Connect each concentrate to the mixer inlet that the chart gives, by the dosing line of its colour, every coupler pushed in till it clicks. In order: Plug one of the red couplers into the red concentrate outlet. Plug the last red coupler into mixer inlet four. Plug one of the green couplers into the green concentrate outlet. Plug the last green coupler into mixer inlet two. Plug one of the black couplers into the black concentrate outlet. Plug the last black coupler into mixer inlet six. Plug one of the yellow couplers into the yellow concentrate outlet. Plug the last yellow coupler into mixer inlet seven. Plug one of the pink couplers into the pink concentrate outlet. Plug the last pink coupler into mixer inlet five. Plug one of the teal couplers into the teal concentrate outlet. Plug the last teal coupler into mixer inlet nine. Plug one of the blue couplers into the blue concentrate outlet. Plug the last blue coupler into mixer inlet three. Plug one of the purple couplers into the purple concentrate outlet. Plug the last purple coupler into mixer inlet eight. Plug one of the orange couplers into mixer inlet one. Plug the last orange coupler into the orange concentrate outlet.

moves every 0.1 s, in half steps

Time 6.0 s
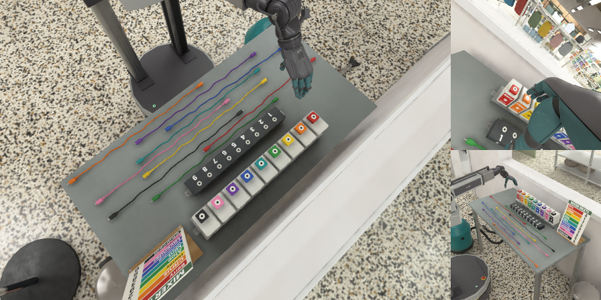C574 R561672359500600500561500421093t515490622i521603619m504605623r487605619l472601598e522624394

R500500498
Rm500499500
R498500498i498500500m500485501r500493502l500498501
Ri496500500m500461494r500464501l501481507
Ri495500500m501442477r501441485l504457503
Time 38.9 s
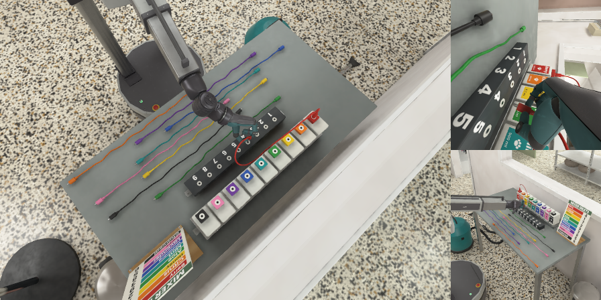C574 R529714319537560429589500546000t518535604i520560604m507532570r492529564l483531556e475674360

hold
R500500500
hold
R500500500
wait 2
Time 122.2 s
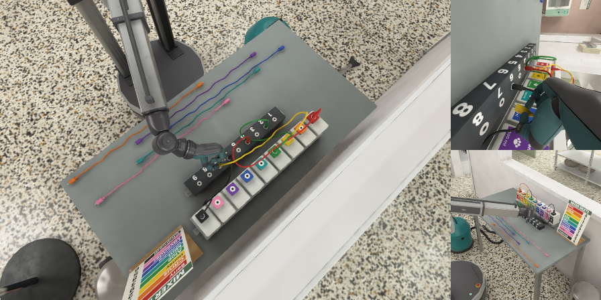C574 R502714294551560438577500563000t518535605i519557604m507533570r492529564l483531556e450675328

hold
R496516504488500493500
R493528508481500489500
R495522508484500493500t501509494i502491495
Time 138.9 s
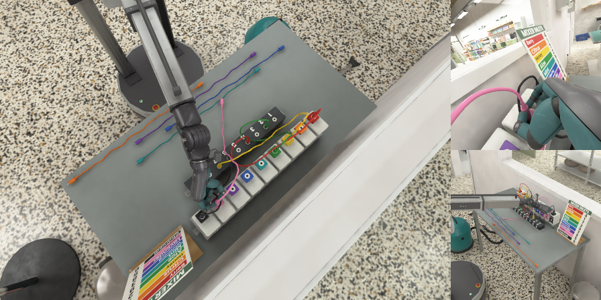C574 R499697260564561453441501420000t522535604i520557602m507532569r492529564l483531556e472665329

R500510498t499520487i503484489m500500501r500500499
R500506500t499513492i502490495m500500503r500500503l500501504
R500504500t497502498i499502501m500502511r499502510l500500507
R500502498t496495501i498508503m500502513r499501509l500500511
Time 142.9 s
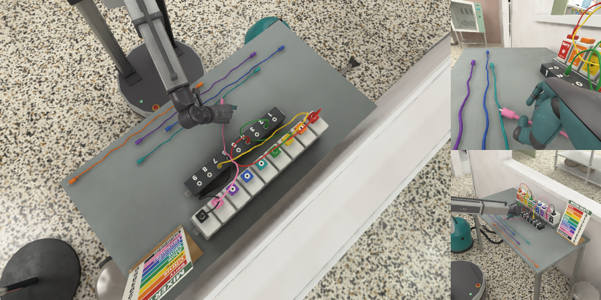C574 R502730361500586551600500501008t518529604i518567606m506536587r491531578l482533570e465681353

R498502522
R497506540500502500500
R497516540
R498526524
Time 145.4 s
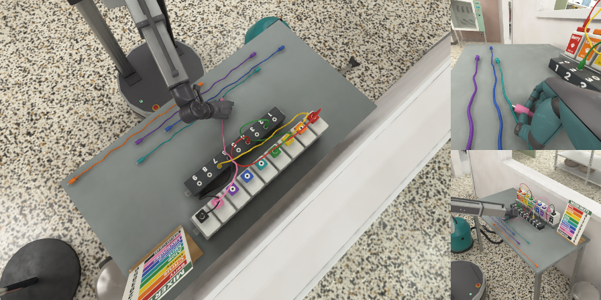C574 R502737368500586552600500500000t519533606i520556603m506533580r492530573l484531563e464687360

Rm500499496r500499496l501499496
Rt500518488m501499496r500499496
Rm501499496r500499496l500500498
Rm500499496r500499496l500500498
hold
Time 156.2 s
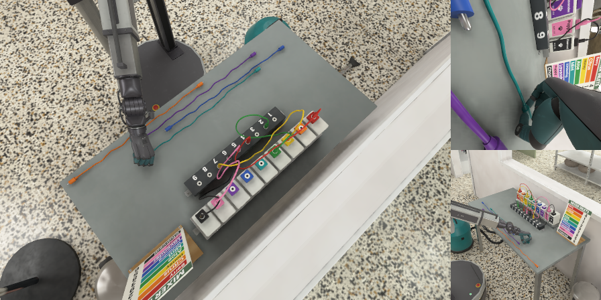C574 R420736303452577457567500425000t517533604i519561604m506536587r491531579l482532570e421685366

Rt501507496i502493496m500499496r501499496l501500497
Rt502513493i503487492m500498496l501499496
Rt502514492i503487491m500498496r500499496l502499496
Rt502516492i503486492m500498496r500499496l501499496
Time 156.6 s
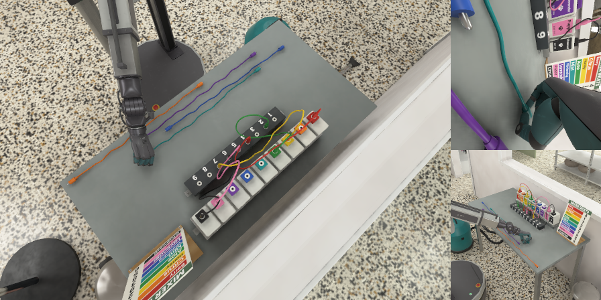C574 R420736303452577458566500425000t518535603i519558602m506534583r492531575l483531566e421685366

Rt502516491m500498496r500499496l501499496
Rm500499496r500499496l501499496
Rm500499496r500499496l501500496
Rm500499496r500499496l501500496
Rm500499496r500499496
Rm500499496r500499496l500500498
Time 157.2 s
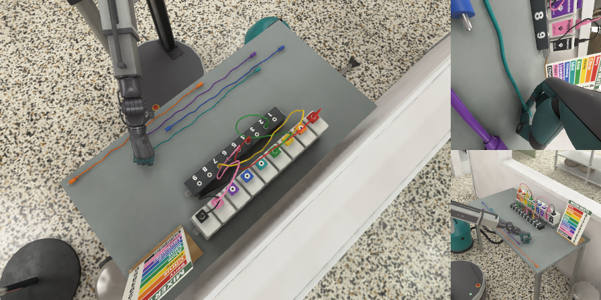C574 R420736304452577458567500425000t517535604i519559603m507533577r492529570l484531560e421685366

Rm500499496r500499496l500500498
hold
Rm500500497r500500496
R500498498
R502478498
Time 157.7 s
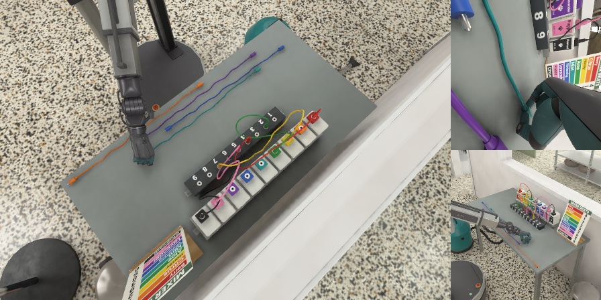C574 R420736303452577458566500425000t517536604i519559603m507532571r492528565l484531556e421685366

R504450498498502498500t502514491i503488493m500501498
R514418499493506489500t501509494i501492496r500501497l500501500
R524396498488512479500t501507495i501494497
R534384499486518469500t501508495i501493497
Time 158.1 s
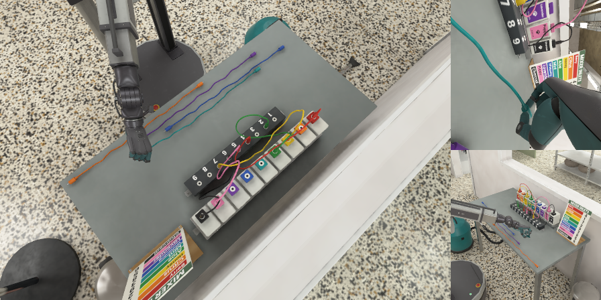C574 R423721303456579456563492423000t518535604i519559604m507533570r492529564l483531556e422673368

R540380497485520463500t501509494i502491496
R548378498485522457500t501511493i502489494
R552380496485524453500t502512492i503488493
R566388497488522447500t502514491i503486492
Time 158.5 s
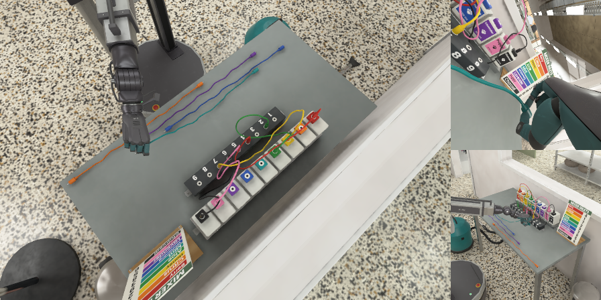C574 R434693303476585453540465416000t517536604i523559604m507533570r492529564l483532556e426656372

R579400496490520445500t502515490i502485491
R595416495494518441500i498486490
R605432494498518440500
R615448495503516438500i503486491
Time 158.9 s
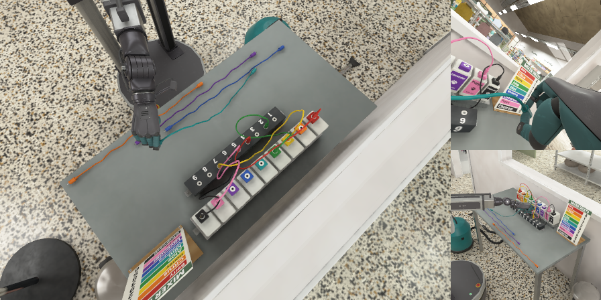C574 R455676302506587452510452413000t517536604i519559604m507533570r492529564l483532556e437645373

R619460495504514440500
R625470495508514440500
R625480495510514441500
R625488493512514443500
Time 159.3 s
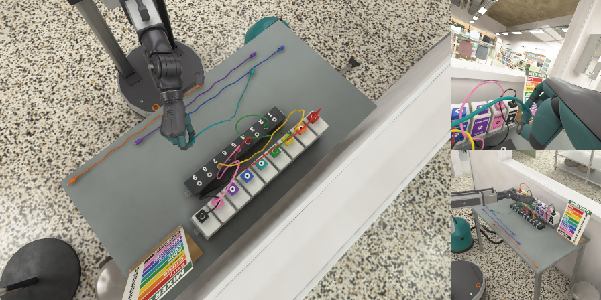C574 R482670301538581454481458411000t517536604i519559604m507533570r492529564l483532556e453642371

R625494493514512445500
R627502493516512447500
R625510493516512453500
R625524491517510457500
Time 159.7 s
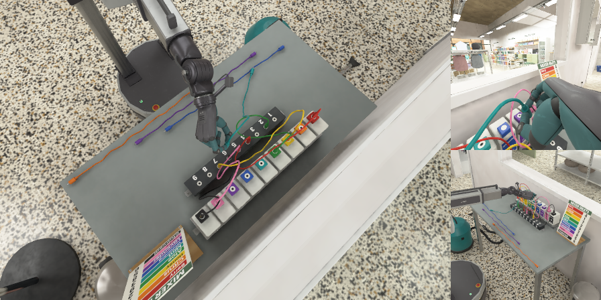C574 R509671300561568458462479410000t517536604i519559604m507533570r492529564l483532556e472643368

R617542489519510463500
R587566488518510473500
R557584488517510481500t504515489
R529580488513506489500
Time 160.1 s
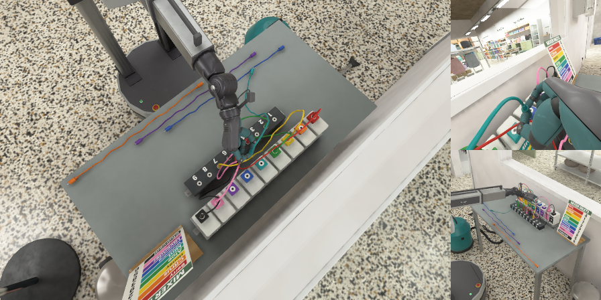C574 R525683297569561461453496412000t517536604i519559604m507533570r492529564l483532556e488653363

R517560491508504495500
R506532496t502516490i503484489
R502512498t501515491i502485491
Rt501511494i502489494
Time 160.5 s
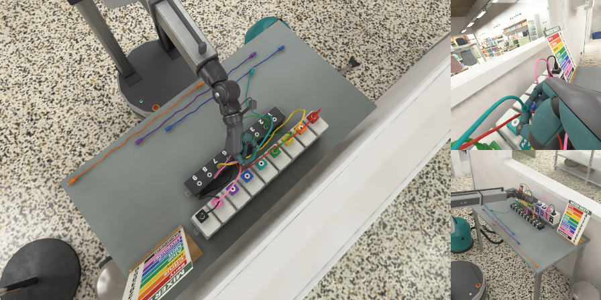C574 R528691296570560462452500412000t517536604i520559604m507533570r492529564l483532556e490659361

Rt501508496i501492496
hold
hold
hold
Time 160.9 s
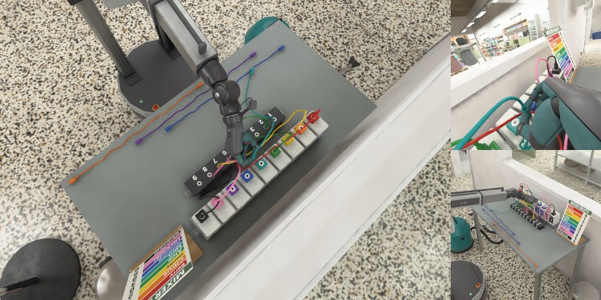C574 R528691296570561462452500412000t517535605i519559604m507533570r492529564l483532556e490659361

hold
hold
hold
R521502490508500497500
R542506481515500493500
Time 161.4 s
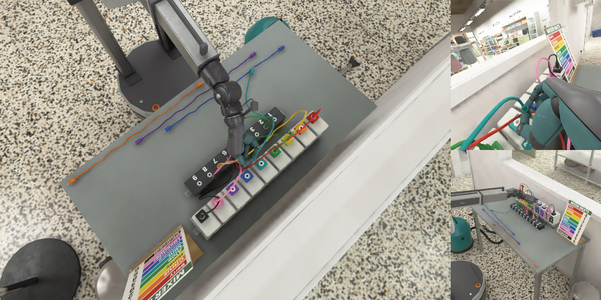C574 R531691295571561464452504412000t517535605i519559604m507533570r492529564l483532556e491659360

R548510479515500493500
R535514485510500495500
R519512489
R504508496502500498500
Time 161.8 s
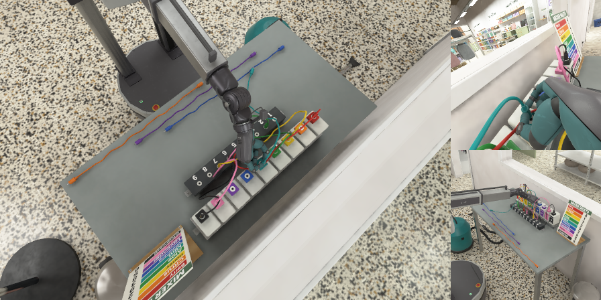C574 R537694293573561468452511413000t517535605i519559604m507533570r492529564l483532556e498659354

R493504510
R487502519
R484500523
R482500525
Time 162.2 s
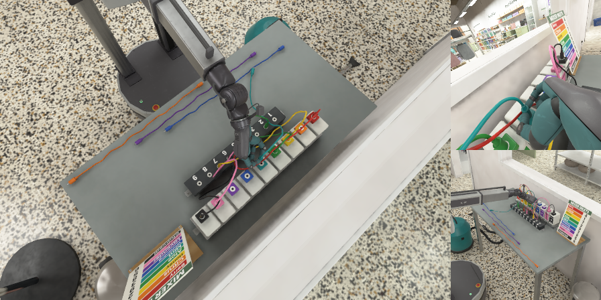C574 R535694297573560468452511413000t517535605i519559604m507533570r492529564l483532556e496659357

R482500525
R484500521
R493498508
R505496492
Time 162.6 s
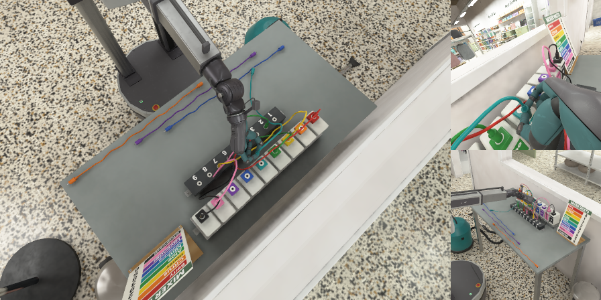C574 R532694300573560468452511413000t517535605i519559604m507533570r492529564l483532556e493659362

R514494477
R518494469
R518496471
R514498477
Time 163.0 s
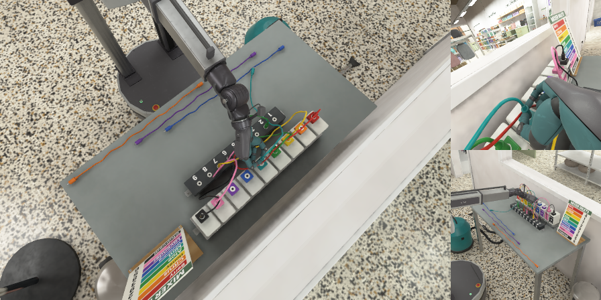C574 R536693295573561468452511413000t517535605i519559604m507533570r492529564l483532556e496658357

R507500486
hold
hold
hold
R500500498
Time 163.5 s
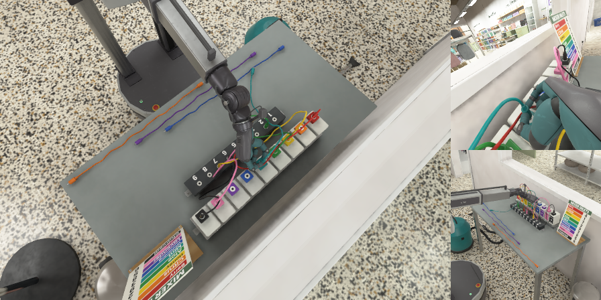C574 R537693294573560468452511413000t517535605i519559604m507533570r492529564l483532556e497659355

R500500496
R498504496
R498508498
R498510498
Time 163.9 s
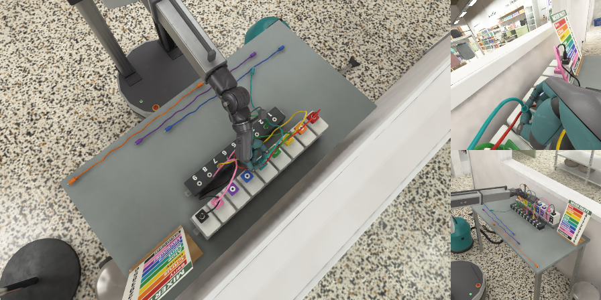C574 R536694293573560468452511413000t517535605i519559604m507533570r492529564l483532556e497659355

R500510498
R500510498
R500510498t501509495i501491495
R498510498t502511494i502489494
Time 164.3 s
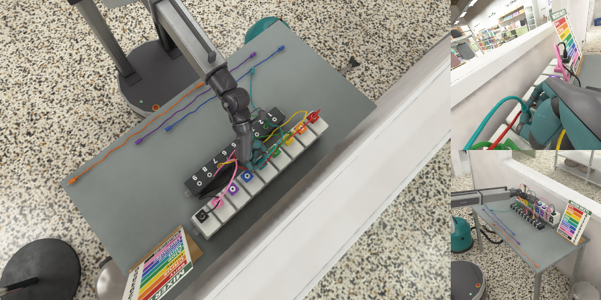C574 R537695293573560468452511413000t517535605i519559604m507533570r492529564l483532556e497661354

Rt501513493i502488493
R500506498t501514492i502487492
Rt501516490i500486490
Rt501517489i499485489
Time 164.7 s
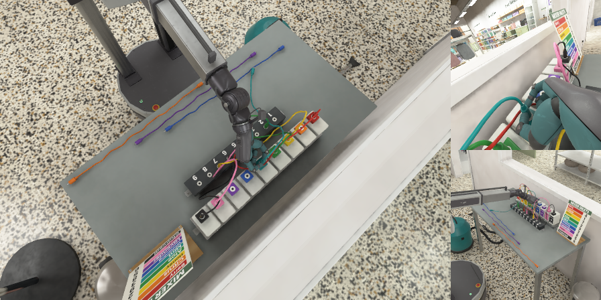C574 R537695293573560468452511413000t518535605i521558604m507533570r492529564l483532556e497661355

hold
hold
R498510496t502520487i503483488
R498516496t502521486i503482487
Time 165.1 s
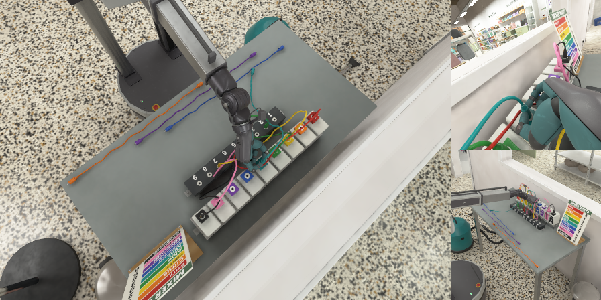C574 R537695293573560468452511413000t518535605i520558603m507533570r492529564l483532556e497661354

R498522496i503482486
R500524496t502522485
R500524496
R500518496
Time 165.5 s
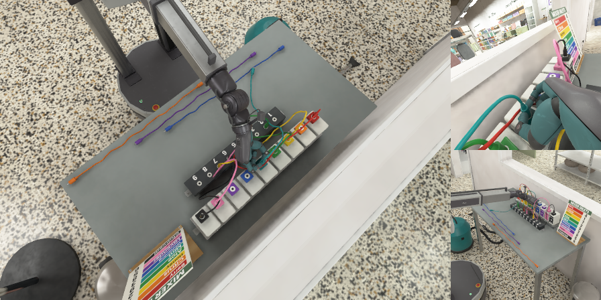C574 R536697293573560468452511413000t519535605i520557603m507533570r492529564l483532556e497663354

R500518496
hold
R500518496
hold
R500516496i503482488l500500502
R498510498t500516490i502488492m500500504r500500503
R498504500t499505497i500499499m500501511l500500506
R498502500t498496500i498508502m500502510r499501509l500501512
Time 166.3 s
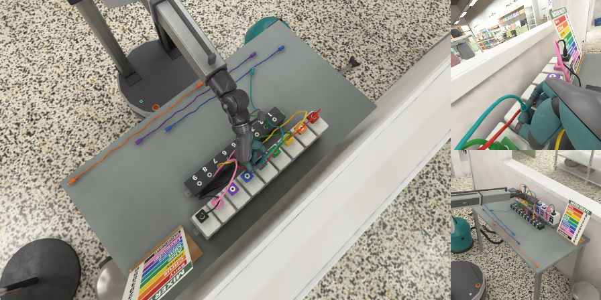C574 R536697293573560468452511413000t519535605i519558603m507533574r492529566l483531558e497663354

R498502500t498493501i498509503m500502507l499500508
R498500498t498493501i498509503m500501503
R496496498t499496499i498507502m500501503r500501503l500500502
R486484503t500500499i499505501m500501503r500501503l500501502
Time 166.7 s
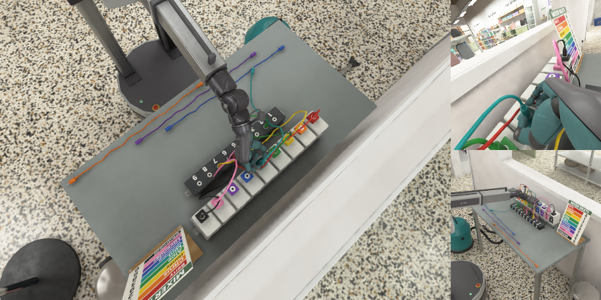C574 R536697293573560468452511413008t517528605i518567605m507534581r491530574l482531565e497662355

R473468510m500501503r500501503l500501502
R459444517498498500500i500499500m499501503r500501503l500501502
R450424522496496502500i500497499m499501503l500500504
R448402526494494506500
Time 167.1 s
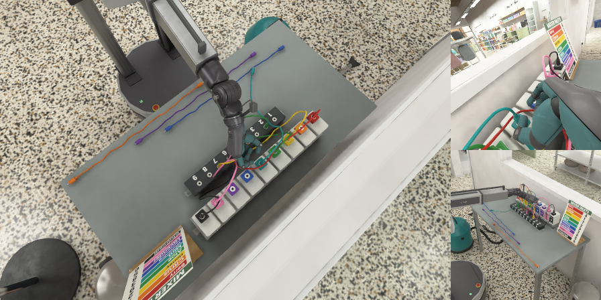C574 R528686297573560468453510412008t517529604i517568606m506536585r492531578l482532568e489653359

R451398534493488510500i500498499m500501502
R467422566495478516500
R487454599499470520500i500499500
R505484619502462524500
